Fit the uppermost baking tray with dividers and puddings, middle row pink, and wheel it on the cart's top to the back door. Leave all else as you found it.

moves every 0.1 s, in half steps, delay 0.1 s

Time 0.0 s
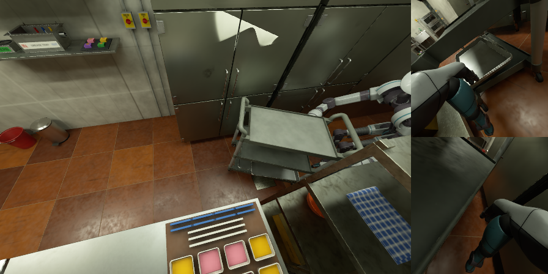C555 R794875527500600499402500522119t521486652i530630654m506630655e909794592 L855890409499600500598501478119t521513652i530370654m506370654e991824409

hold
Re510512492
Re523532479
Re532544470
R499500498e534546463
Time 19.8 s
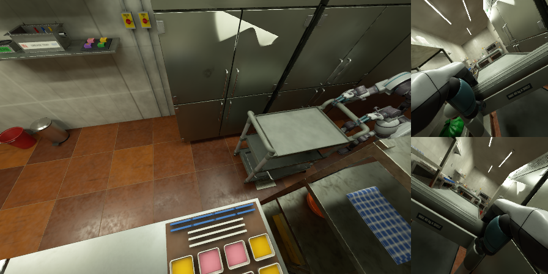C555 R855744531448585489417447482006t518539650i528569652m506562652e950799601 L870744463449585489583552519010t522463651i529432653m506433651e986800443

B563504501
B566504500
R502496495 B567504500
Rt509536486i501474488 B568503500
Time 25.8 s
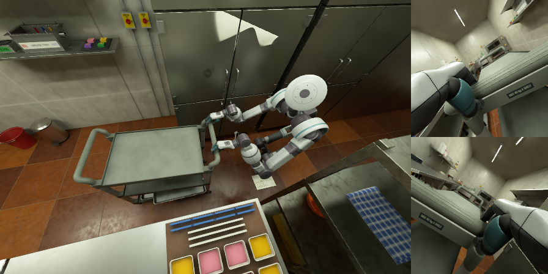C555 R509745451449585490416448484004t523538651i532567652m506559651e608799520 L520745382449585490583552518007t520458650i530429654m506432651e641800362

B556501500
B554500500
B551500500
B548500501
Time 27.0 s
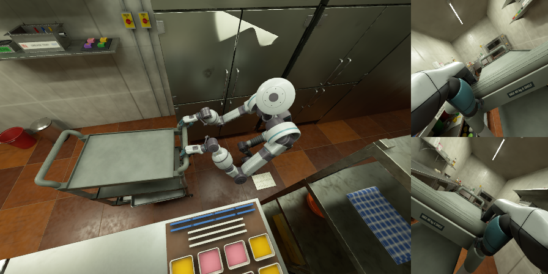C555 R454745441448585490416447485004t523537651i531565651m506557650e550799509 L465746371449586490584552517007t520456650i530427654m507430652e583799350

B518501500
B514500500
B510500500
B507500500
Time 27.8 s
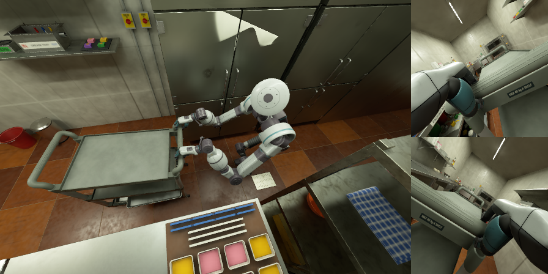C555 R444745439448585490416447484004t523537651i531565651m506557650e540799506 L455746369449586490584552517007t520456650i530427654m507431652e572799348

B525501497
B532501496
B540500494
B546500493
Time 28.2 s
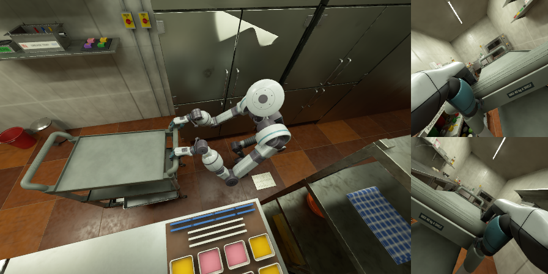C555 R432745436448585490416447485003t523537651i532564651m506557650e531799505 L444746367449585490584552517007t520456650i530427654m506431652e563800346

B551501492
B556501492
B561501491
Lm500504498 B565501491
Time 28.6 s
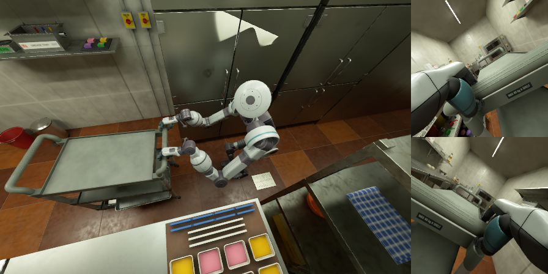C555 R412745436448585491416447486003t522539650i532566651m506559651e511799502 L424745367449585491584552516006t521458650i529429654m506433651e540800343

B568501491
Rt505535486i497477489m501492495 B570500490
B571500490
Rt505534486i497476490m500491495 B571501490
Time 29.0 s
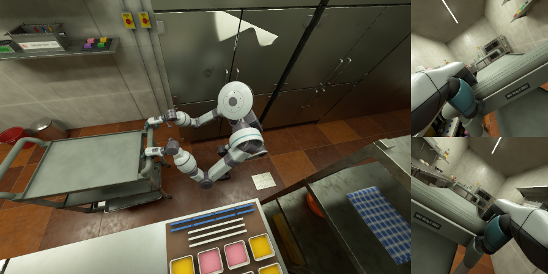C555 R377745436448585493416448488002t521544650i531570652m507563652e483799500 L390745367449585492584552514007t522462650i529433653m506436650e508800340

B570501490
B569501490
B567501490
B563500490
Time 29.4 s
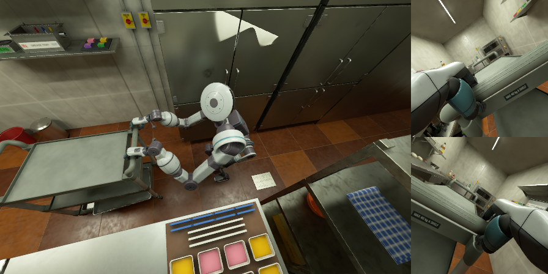C555 R346746435449586494415448489003t520546649i532573654m505567653e453798497 L359745367448585494584552512008t522466651i529438651m506437649e476800337

B559500491
B555501492
B549501493
B543501495
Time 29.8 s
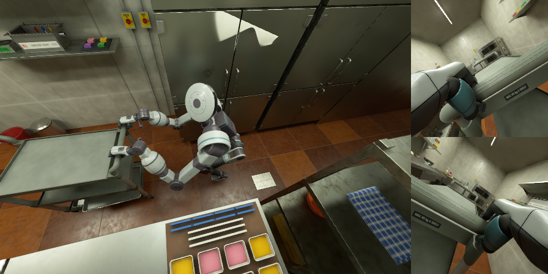C555 R321746438449586495415449491003t520546650i532573654m505567653e429798497 L331745369448585495585553509008t522466651i529438651m506437649e447800336

B536501496
B529501497
B522500498
Li500523488m500501499 B514500499
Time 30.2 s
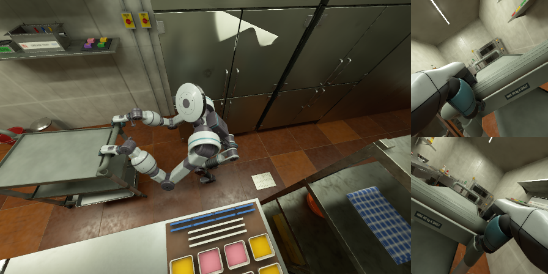C555 R307746441449586496415449493003t521546650i532573654m505565653e414798497 L314745371448585496585552508006t522462650i529435652m506437649e429800336

B506500500
B505500500
B510499499
B520498497
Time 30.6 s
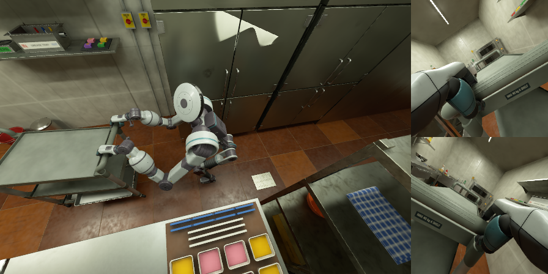C555 R305745441448586496415448494003t521545650i532572653m505564652e410799497 L312745371448585496585553507005t521462650i529436651m506437649e424800336

Rm502491496 Li500521491 B529496494
B538494492
B546493491
B552492490
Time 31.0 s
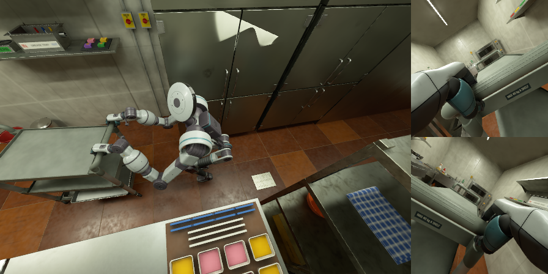C555 R292745446448586498415448496003t522543650i532570653m507563652e400799499 L297745375447585497585553506005t520461650i528434652m506437649e412801338

B557491489
Li500524489 B562491489
B565490488
B567489487
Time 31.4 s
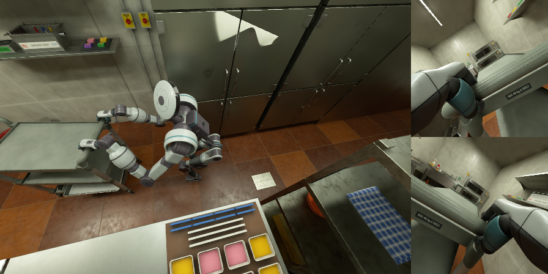C555 R268745456448585500415448499003t522543650i532570653m507562652e378799505 L269745385447585499585553503005t521461650i530434653m506437649e384800343

Rt503534485i497477490m500494496 B568489487
B569490487
B567490488
B565490488
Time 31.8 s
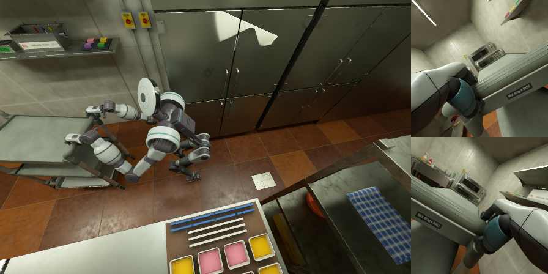C555 R239745469448586502415448503002t523542650i534569653m507561651e352799513 L237746398447585501585553500005t521460650i531433653m506436649e351800352

Rm499495498 Lt505468487i497525487 B561491489
B556492489
B550492490
B544493492
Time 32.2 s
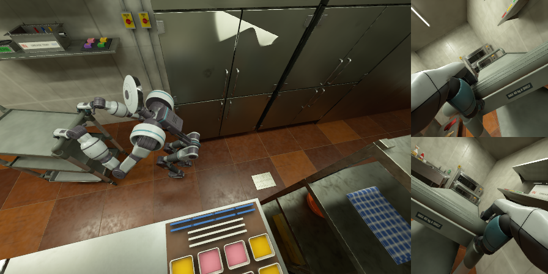C555 R214745481448586503415448507002t523542650i534569653m506562652e327799521 L209746410448585503585552497004t521459650i531433652m506436649e321800360

B537495493
B528496494
B519497496
B511498498
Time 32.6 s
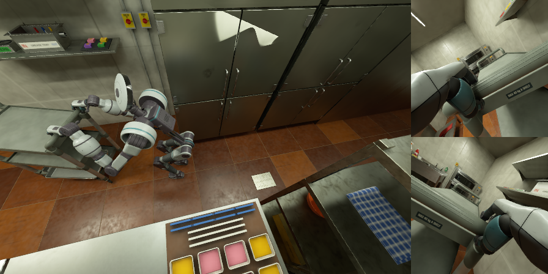C555 R199745488449586504415448508002t523543650i534569653m506562652e313799527 L194746417448585504585552495003t521458649i531433652m506436649e303800366

Lt505470489i497526488m500503499
hold
hold
hold
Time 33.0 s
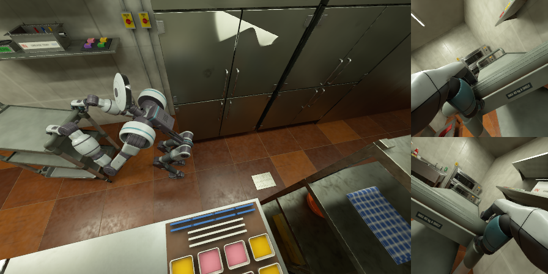C555 R198745488449586505415448508002t523542650i534569653m506562652e310799527 L193746418448585504585552495004t521459650i531432652m506436650e300800367

hold
hold
R503498501500500500500 L503496501500500500500
hold
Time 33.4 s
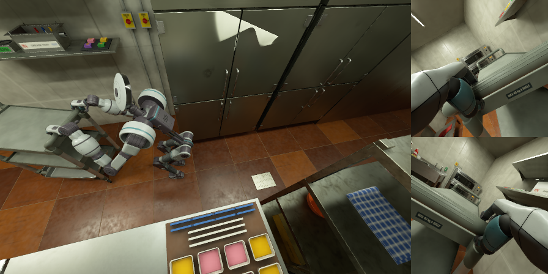C555 R199745488448585505415448508002t523543650i534569653m506562652e311799528 L193746418448585504585553495004t521459650i531433652m506436650e300800366

Rt501534485 L504496501
R498496520502496499500 L505496520497498499500
R493496553502492499500 L508496554497496499500e485492529
R489496584500490500500 L512496585497496499500i498527487m500503498e473480520
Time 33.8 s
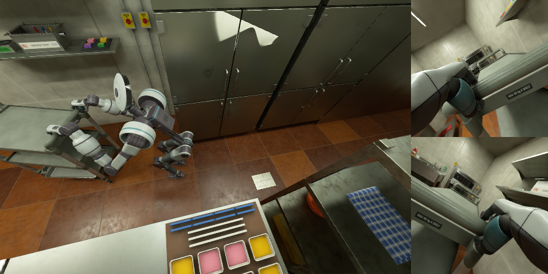C555 R198745490449586505415448509002t523543650i534569653m506562652e311799528 L193746420447585504585553497003t521458650i531433652m506437650e300801367

R487496596500490500500 L514496595497496499500e468474517
R489496591500490500500 L514496590497494499500e462466513
R492496585501490502500 L515496586497494499500e464466519
R493496585503490501500 L516496583497496499500e461460516
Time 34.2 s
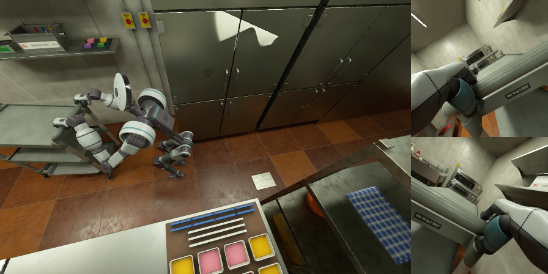C555 R194745509448586501415448505002t522544649i535570653m506563653e314797539 L194746439447585502585553499003t521458650i529432652m506437649e294796372

R492496587502490499500 L515496586497496499500e455450509
R490496588502492499500m501492496 L516494588498496501500e452442508
R490496588501492502500 L513496586500496500500e454444520
R490496586501492502500 L512496585499496498500e465460546
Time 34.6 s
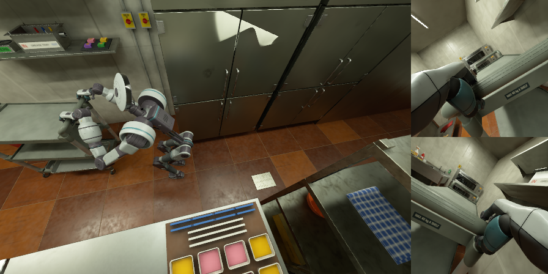C555 R191745527448586499414448500002t522544649i535569653m506563653e318794550 L196746457447585499585553502003t522458650i529432652m506437649e286786374

R487496585502492499500 L511496587497496499500e477476569
R486496587502492499500 L509496588498496501500e485482577
R483496586503492501500 L509496588500496500500e489482578
R483496584503492501500 L507496587500494500500e491480579
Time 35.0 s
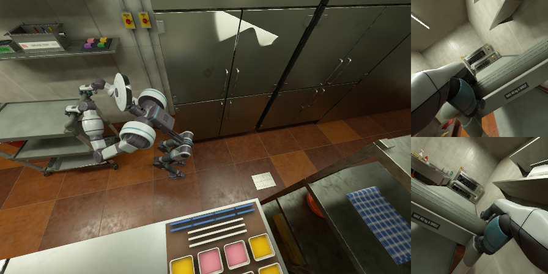C555 R188745545448585496415448496002t521544649i535569653m506564653e321790559 L198746475448585497585553506003t523458650i529432652m506438649e280780387

R480496583500492500500 L507496587498496501500e493478579
R480496581500492500500 L507496587498496501500e486464568
R480496581502494499500 L505496587500496500500t502470488i500527487e473444552
R479496579502494499500 L504494585500496500500e468430543
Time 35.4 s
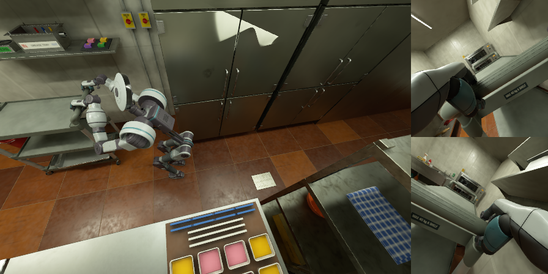C555 R183745563448585493415448491002t521544649i535569653m506564653e322784566 L199746494448585494584552511003t523458650i529432653m506438649e278775403

R479496579502494499500 L506494585500498500500e470424542
R484496563502496499500 L506494566500498500500t502471489i500529486e478438533
R494496532t505534486m500491495 L507494532t501471489i500528487
hold
